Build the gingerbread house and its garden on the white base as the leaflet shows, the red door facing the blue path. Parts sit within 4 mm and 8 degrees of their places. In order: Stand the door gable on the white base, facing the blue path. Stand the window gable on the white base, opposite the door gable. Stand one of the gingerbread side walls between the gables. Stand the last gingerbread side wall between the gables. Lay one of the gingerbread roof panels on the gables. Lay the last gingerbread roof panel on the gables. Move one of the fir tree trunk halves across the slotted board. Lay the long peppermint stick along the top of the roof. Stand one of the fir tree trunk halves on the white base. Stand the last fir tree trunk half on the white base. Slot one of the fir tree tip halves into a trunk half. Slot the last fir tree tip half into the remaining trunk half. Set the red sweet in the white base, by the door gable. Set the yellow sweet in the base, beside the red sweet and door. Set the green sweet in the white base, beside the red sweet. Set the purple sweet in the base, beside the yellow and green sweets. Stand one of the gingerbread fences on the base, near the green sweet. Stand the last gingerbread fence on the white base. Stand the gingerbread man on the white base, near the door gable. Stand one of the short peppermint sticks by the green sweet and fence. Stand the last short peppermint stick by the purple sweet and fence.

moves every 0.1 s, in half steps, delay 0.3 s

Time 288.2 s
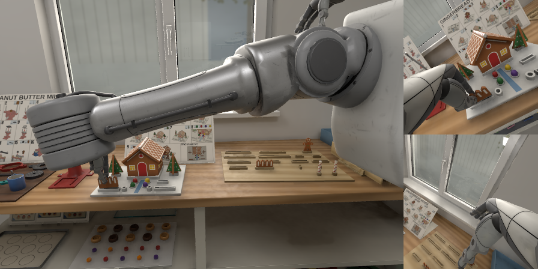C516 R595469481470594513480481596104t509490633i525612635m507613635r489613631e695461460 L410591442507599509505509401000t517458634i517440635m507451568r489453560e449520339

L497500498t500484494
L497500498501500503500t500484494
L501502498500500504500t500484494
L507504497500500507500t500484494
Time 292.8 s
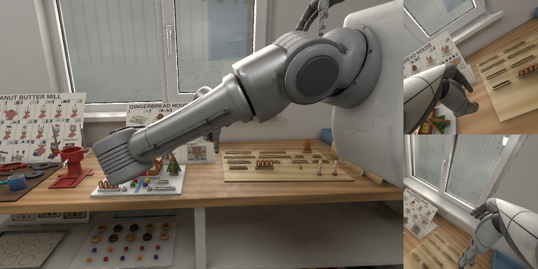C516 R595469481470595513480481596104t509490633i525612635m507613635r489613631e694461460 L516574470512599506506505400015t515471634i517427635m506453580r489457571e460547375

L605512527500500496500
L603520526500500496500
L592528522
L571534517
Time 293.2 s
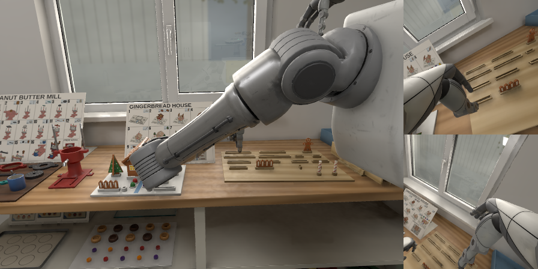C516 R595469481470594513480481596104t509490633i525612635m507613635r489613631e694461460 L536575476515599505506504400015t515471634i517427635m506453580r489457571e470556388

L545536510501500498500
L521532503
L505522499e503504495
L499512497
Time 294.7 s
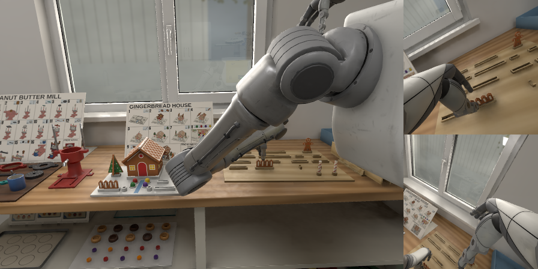C516 R595469481470594513480481596104t509490633i525612635m507613635r489613631e694461460 L558587483517598505506504400015t515471634i517427635m506453580r489457571e487566399

hold
L505516499t501497500i500503500
L508532498t501495500i500505500
L508534498
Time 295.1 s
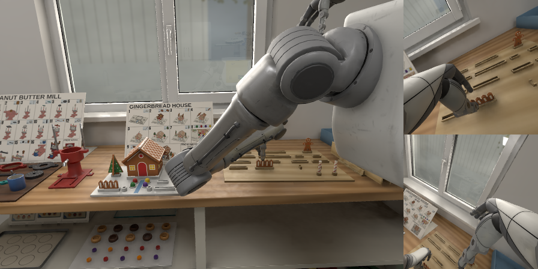C516 R595469481470594513480481596104t509490633i525612635m507613635r489613631e694461460 L558587483517598505506504400015t515471634i517427635m506453580r489457571e487566398

L505524499t501496500i500505500
L503512499t501496500i500505500
L501504498i500505500
Lt500496500i500505500
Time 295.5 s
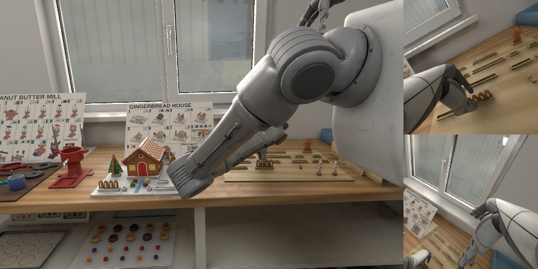C516 R595469481470594513480481596104t509490633i525612635m507613635r489613631e694461460 L559593483517598505506504400009t516467634i517431636m506453580r489457571e489568397

Lt501496500i501505500
Li501505500
Lt501496500i501506500
Lt500498500i500503500
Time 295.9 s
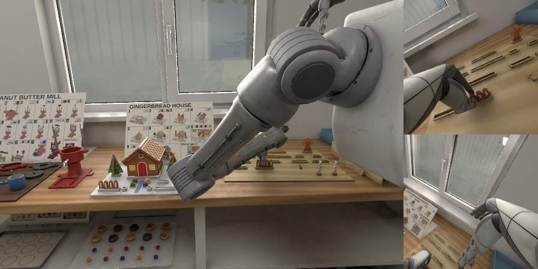C516 R595469481470594513480481596104t509490633i525612635m507613635r489613631e694461460 L559595483517598505506504400002t516463634i517436636m506453580r489457571e489569396

Lt501495498i501507497m500500499
Lt501488496i502513495m501500496r500500497
L499496497t502483493i503517492
L499486497t502483494i503515493m500500496r500500497
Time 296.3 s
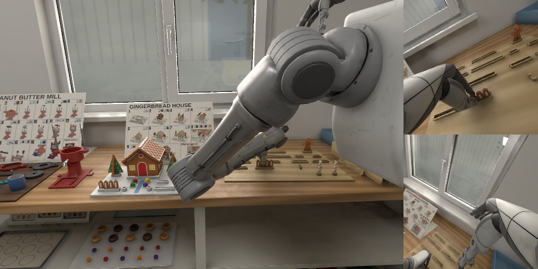C516 R595469481470594513480481596104t509490633i525612635m507613635r489613631e694461460 L559594483517598505506504400000t517461635i518440637m506453580r489457571e489569396

L501474498t502483494i503516493m500500497r500500497
L499458497t502484494m500500497r500500497
L491446495t501484494m500500497r500500497
L472432488t501484494m500500497r500499497
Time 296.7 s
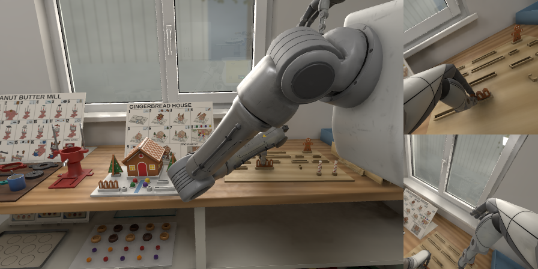C516 R595469481470594513480481596104t509490633i525612635m507613635r489613631e694461460 L559594483517598505506504400000t517459634i518442635m507453576r489457568e489569396

L448428478498500499500t501484494m500500497r500499497e450458498
L424442467t501484494m500500497r500499497e431454471
L408462459t501484494m500500497r500499498
L400482457499500497500t501484494m500499497
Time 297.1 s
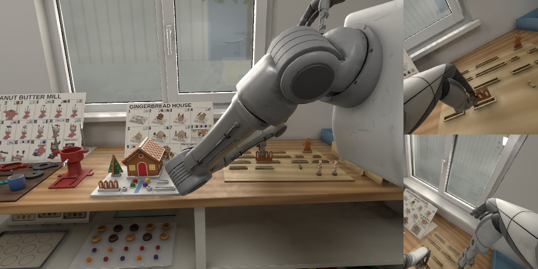C516 R595469482470594513480481596104t509490633i525612635m507613635r489613631e694461460 L556583482517598506506505400000t517459634i519441635m507453573r489457564e486565399

L397494458t502484494r500499499
L397502458t502484494m500499499r500499499
L397504458t502484494r499498499
L397506458498500499500t502484494
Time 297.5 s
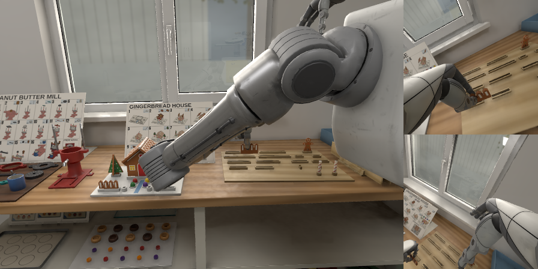C516 R595469481470594513480481596104t509490633i525612635m507613635r489613631e695461460 L538574474518598505506504400000t517459634i519441635m507453569r489455561e471556387

L398506456t502484494
L400506457501500498500t502484494
L400504457t502484494
L400504457t502484494
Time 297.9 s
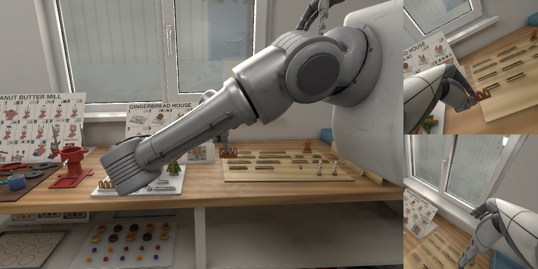C516 R595469481470594513480481596104t509490633i525612635m507613635r489613631e695461460 L516575465519598505506504400000t517459634i519441635m507452568r489453560e458546365

L399506459498498499500t502484494
L399506459t502484494
L400508457
L402514458500500500500
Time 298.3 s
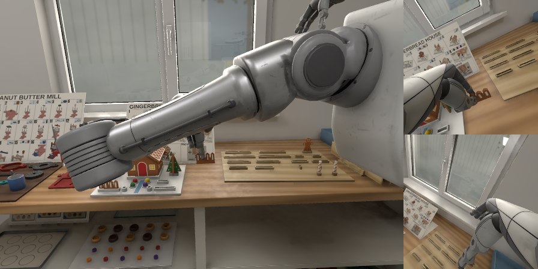C516 R595469481470594513480481596104t509490633i525612635m507613635r489613631e695461460 L494576456521598505506504400000t517459634i519441635m507452568r488453560e451531345

L407522461501500498500
L426530468
L449538477
L473536486499498502500
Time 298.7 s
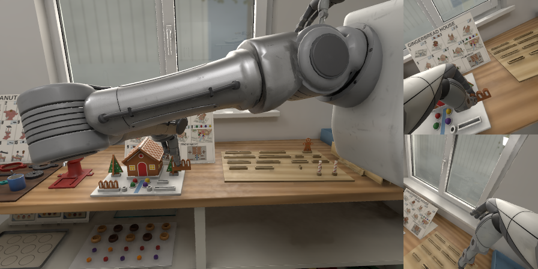C516 R595469481470594513480481596104t509490633i525612635m507613635r489613631e695461460 L472579447522597505506504400000t517459634i519441635m507452568r488453560e449515333

L494528494
L504516498
L504506498
hold
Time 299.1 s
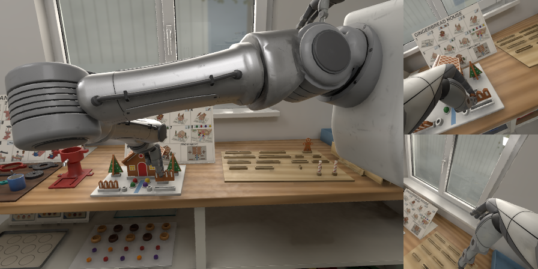C516 R594469481470594513480481596104t509490633i525612635m507613635r489613631e695461460 L459587442523597505507504400000t517459634i519441635m507452568r488453560e449511330

L501498498
hold
hold
hold
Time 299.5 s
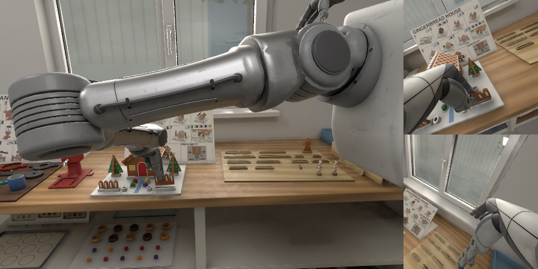C516 R595469481470594513480481596104t509490633i525612635m507613635r489613631e695461460 L459589442522597505507504400000t517459634i519441635m507452568r488453560e449513330

hold
L505496499
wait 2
L503496499
hold
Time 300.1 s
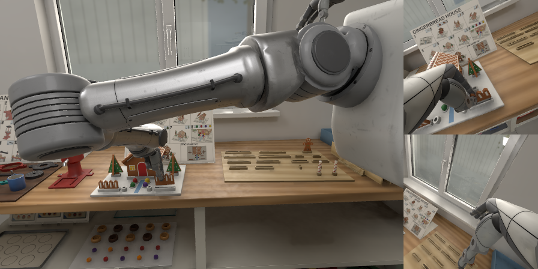C516 R595469481470594513480481596104t509490633i525612635m507613635r489613631e695461460 L460589442522597505507504400000t517459634i519441635m507452568r488453560e449514330

hold
L502502497500498500500
L500504496499494502500
L500504496499494502500
L502502497499494502500
L504504498
L504506498
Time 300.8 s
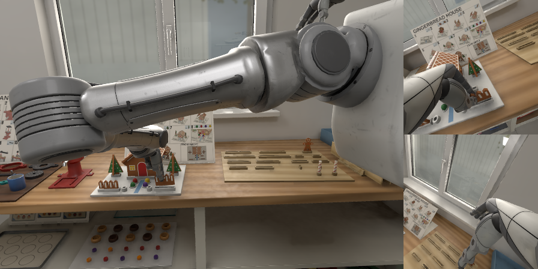C516 R595469481470594513480481596104t509490633i525612635m507613635r489613631e695461460 L460590442522597505509503400000t517459634i519441635m507452568r488453560e450515330

L501504498
L501502498
L498502499
L497500498502500501500
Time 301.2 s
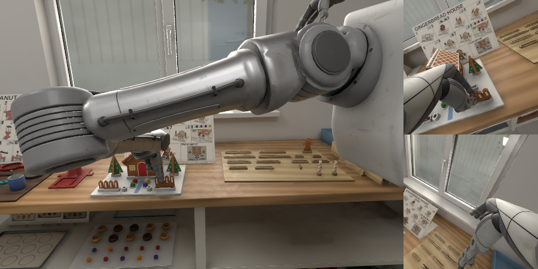C516 R595469481470594513480481596104t509490633i525612635m507613635r489613631e695461460 L460591442521598505512503401000t517459634i519441635m507452568r488453560e450518329

L499500497502500504500
L504504498500500507500
L507506500500500507500
L510506499500500507500
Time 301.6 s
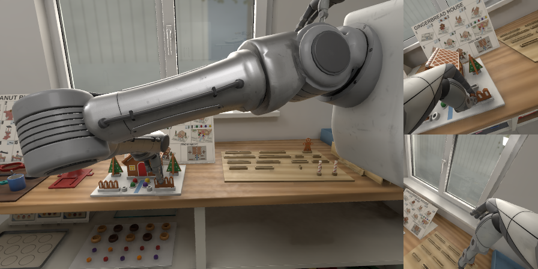C516 R595469481470594513480481596104t509490633i525612635m507613635r489613631e695461460 L459592442521598506512503401000t517459634i519441635m507452568r488453560e450518329

hold
L504500498
hold
hold
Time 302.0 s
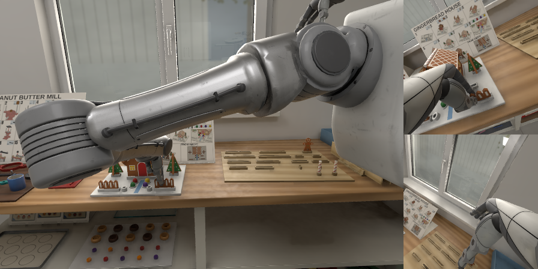C516 R595469481470594513480481596104t509490633i525612635m507613635r489613631e695461460 L460594442516599506512504401000t517459634i519441635m507452568r488453560e452522328

hold
hold
hold
L502500497
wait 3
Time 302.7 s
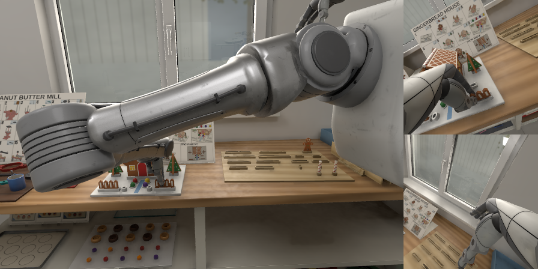C516 R595469481470594513480481596104t509490633i525612635m507613635r489613631e695461460 L460594442516599506512504401000t517459634i519441635m507452568r488453560e452523328

Lt502492498i501509497
L503500499t500499500i500501500
Lt500501500i500499500
hold
Lt500501499i500499499
hold
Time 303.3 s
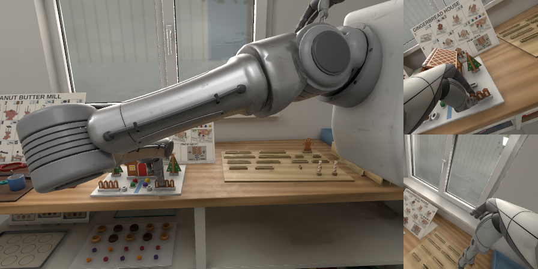C516 R595469481470594513480481596104t509490633i525612635m507613635r489613631e695461460 L460594442516599506511504401000t517460634i518440636m507452568r488453560e452523328

L501496498t499505500i499495500m500500501
L502490497t498510500i498490500m500499504r500502505
L500478496t498510501i498489501m500501504r500501505
L499466497t499506500i499493500m500501508r501501506
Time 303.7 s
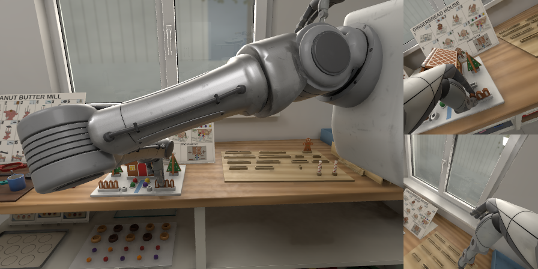C516 R595469481470594513480481596104t509490633i525612635m507613635r489613631e695461460 L460595442516599506512504401000t517461633i518439635m507452568r488453560e452524328

L511456504m500501505r501501506
L530452513499500502500m500500503
L560462529500500504500m500500502r500502504
L586474539500502507500t500500501m500500502
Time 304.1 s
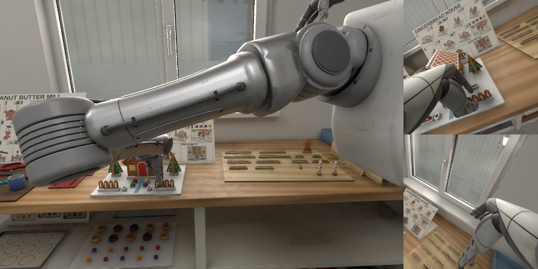C516 R595469481470594513480481596104t509490633i525612635m507613635r489613631e695461460 L459591441516599506511504401014t515471634i517428636m507452573r489454565e451520328

L600482548m500500502
L601486549500502504500m500500502
L602490547501502505500m500500502
L602490547501500505500
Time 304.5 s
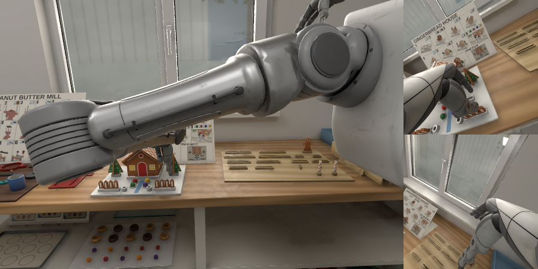C516 R595469481470594513480481596104t509490633i525612635m507613635r489613631e695461460 L471583447513599506511504401015t515471634i517428635m507453577r489457571e451524332

L602490547500500504500m500500502
L602490547500502504500
L602490547501502505500
L602490547501502505500
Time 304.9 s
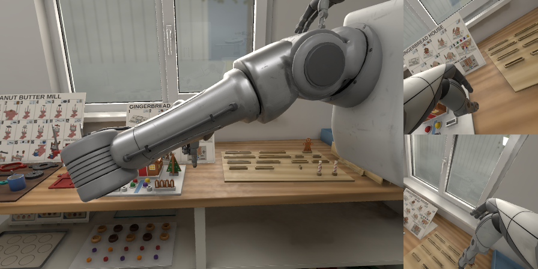C516 R594469481470595513480481596104t509490633i525612635m507613635r489613631e694461460 L492581458509599506510505401014t515471635i517428635m507453579r489457571e454539349

L603490545501502505500
L603490545500502504500
L602490547500502504500
L601490549501502505500e568520605
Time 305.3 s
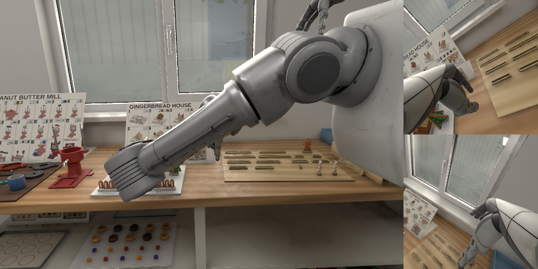C516 R595469481470595513480481596104t509490633i525612635m507613635r489613631e694461460 L516580470504600506509505401014t515471635i517428635m507453581r489457571e466555376

L601492546501500505500e571514600
L601490546501500505500
L601490546501502505500
L601490546500502504500
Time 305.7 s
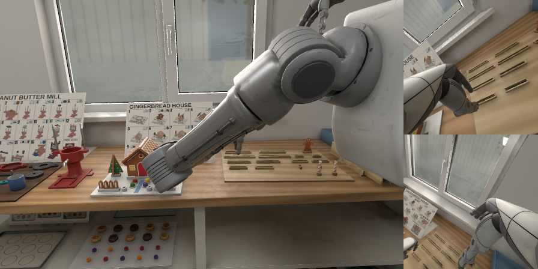C516 R595469481470594513480481596104t509490633i525612635m507613635r489613631e694461460 L535578480501600505508505400014t515471635i517428635m507453581r489457571e476559393

L599492545500502504500
L601490546501502505500e586486574
L601490546501500505500e586480570
L599490545501500505500
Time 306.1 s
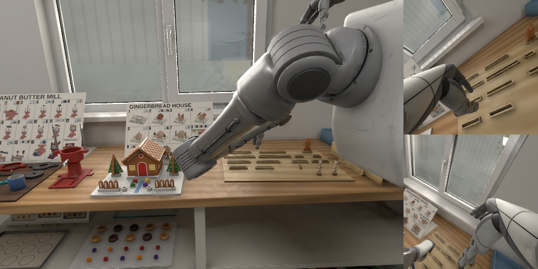C516 R595469481470594513480481596104t509490633i525612635m507613635r489613631e694461460 L556577490497600505507505400014t515471635i517428635m507453581r489457571e494561413

L599490545501502505500
L598490547502502504500
L598492547502502504500e582452553
L599492545502502504500e577436555
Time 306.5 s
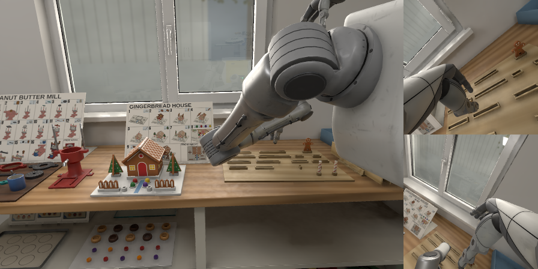C516 R595469482470594513480481596104t509490633i525612635m507613635r489613631e694461460 L578575501492600505507505400014t515471635i517428635m507453581r489457571e513557428

L596490546502502504500e588442543
L595492547502500504500e601452530
L596494546502500504500e606454521
L593498543502502504500e601442518
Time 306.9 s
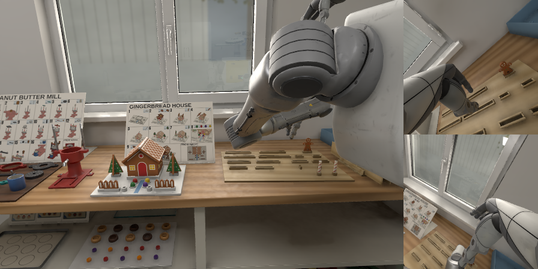C516 R595469481470594513480481596104t509490633i525612635m507613635r489613631e694461460 L599574511487599505505506400014t515471635i517428635m507453581r489457571e532547440

L579504540e586436516
L558510532503502499500e570442511
L529516517e539466505
L505520508e511488502
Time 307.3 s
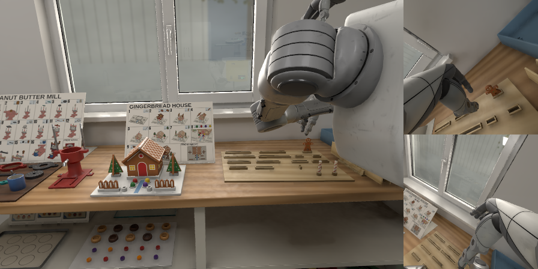C516 R595469482470594513480481596104t509490633i525612635m507613635r489613631e694461460 L620573522483598505505506400014t515471635i517428635m507453581r489457571e555535446

L493516500501500498500e499496502
L492508498e498494503
L497502498e501492503
Le503498499
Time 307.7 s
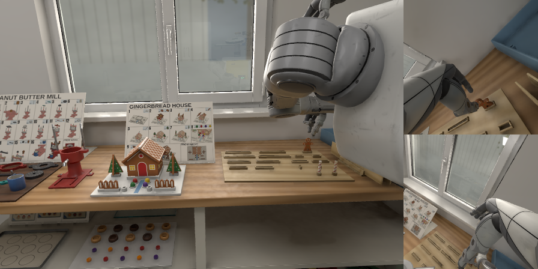C516 R595469481470594513480481596104t509490633i525612635m507613635r489613631e694461460 L629577527482598506504507400014t515471635i517428635m507453581r489457571e564527447

hold
hold
hold
hold
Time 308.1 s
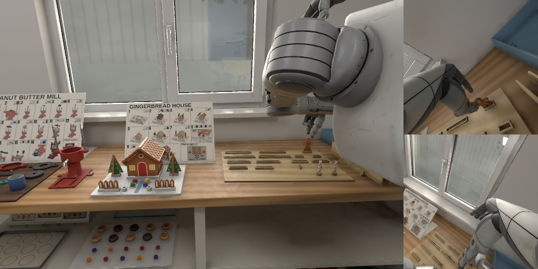C516 R595469481470594513480481596104t509490633i525612635m507613635r489613631e694461460 L628578527482598506504507400014t515471635i517428635m507453581r489457571e564526448

L495496497
L493496496
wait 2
L494516499t500498500e503498499
L491534499t501495500i500503500e502496501
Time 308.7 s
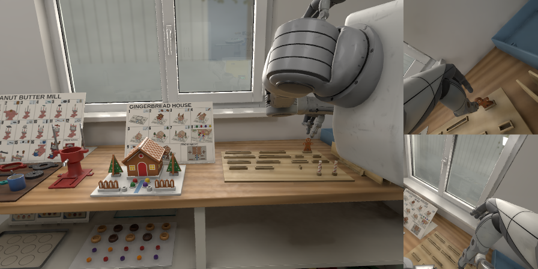C516 R595469481470594513480481596104t509490633i525612635m507613635r489613631e694461460 L627578527482598506504507400014t515471635i517428635m507453581r489457571e563526448

L491534499t501494500i500504500e502498501
L493524500t501494500i500504500e504500498
L494512499t501495500i500504500e504502498
L498502496t501495500i500504500e504500498
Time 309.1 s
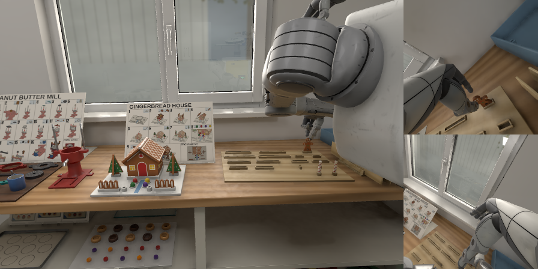C516 R595469481470594513480481596104t509490633i525612635m507613635r489613631e694461460 L627582527482598506504507400012t515469635i517428635m507453581r489457571e562526448

Lt501495500i500504500e505500499
Lt501495500i500505500
Lt501495500i501505500
Lt501495500i501505500
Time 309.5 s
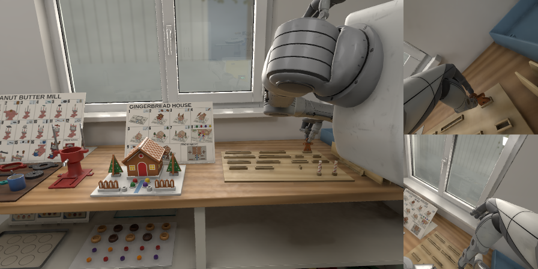C516 R595469481470594513480481596104t509490633i525612635m507613635r489613631e694461460 L626586527482598506504507400003t516462635i517433635m507453581r489457571e562526448

Lt500498499i500502499
Lt501493497i501507497m500500498r500500499
Lt501488495i502512495m500500496r500500497
L498496496t501486495i502514495
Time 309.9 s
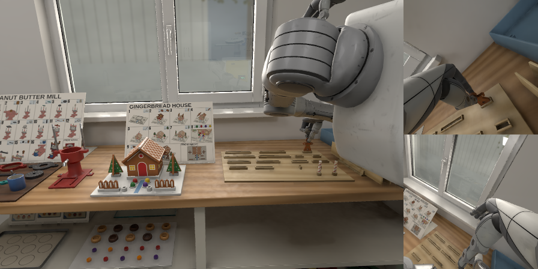C516 R595469481470594513480481596104t509490633i525612635m507613635r489613631e694461460 L626586527482598506504507400000t517458635i517437636m507453581r489457571e562526448

L498484496t501487495m500500496r500500497e501488503
L495474497t501487495m500500497r500500497e495478509
L480468490t501487495m500500497r500500497e474480512
L463470480t501487495m500500497r500500497e451490513
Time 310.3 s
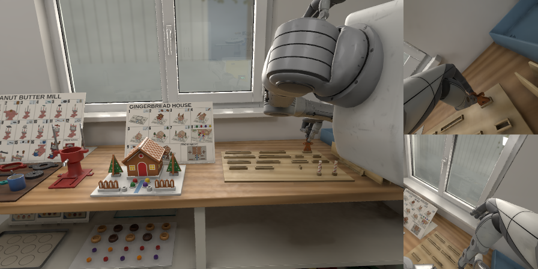C516 R595469482470594513480481596104t509490633i525612635m507613635r489613631e694461460 L626586527482598506504506400000t517457634i517439635m507453577r489457569e562526448

L434476470501500503500t501487495m500500497r500499497e421498511
L411484461t501487495m500500497r500499497e400504508
L398490456t501487495m500500497r500499497
L395492454498498503500t501487495m500500497r500499498e393522488
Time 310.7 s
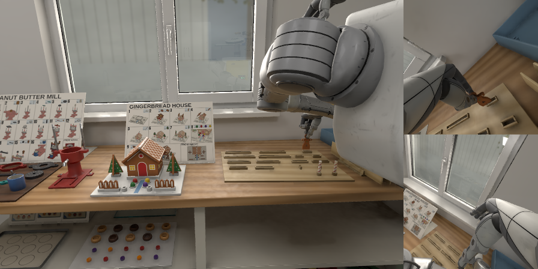C516 R595469482470594513480481596104t509490633i525612635m507613635r489613631e694461460 L622580526482598506504507400000t517457634i517439635m507453574r489457565e555522450

L395494454t501487495m500500497e396518483
L396496452t501487495m500499498r500498499e398510479
L395496454498498503500t501487495e399502475
L395496454t501487495e402500470
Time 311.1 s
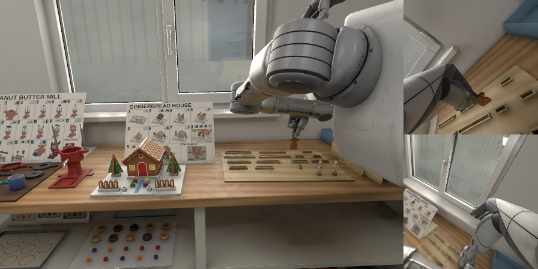C516 R595469482470594513480481596104t509490633i525612635m507613635r489613631e694461460 L602577517481598507504508400000t517457634i517439635m507452570r489455561e531525450

L395496454498500503500t501487496e403498463
L393496453497500505500t501487496e408496459
L393496453t501487495e406490454
L395496454498498503500t501487495e410488449
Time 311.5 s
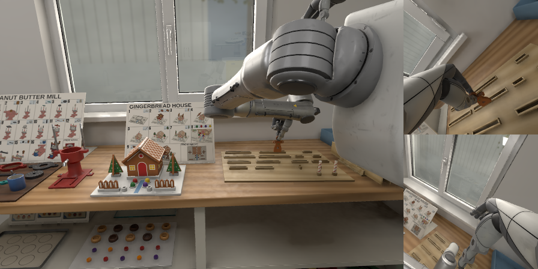C516 R595469481470594513480481596104t509490633i525612635m507613635r489613631e695461460 L581577507480598507504508400000t517457634i517439635m507451568r489453560e509526444

L397498455t501487495e413486443
L397496455500498504500t501487495e416484438
L398496453t501487495e419480433
L398496453t501487495e420474427
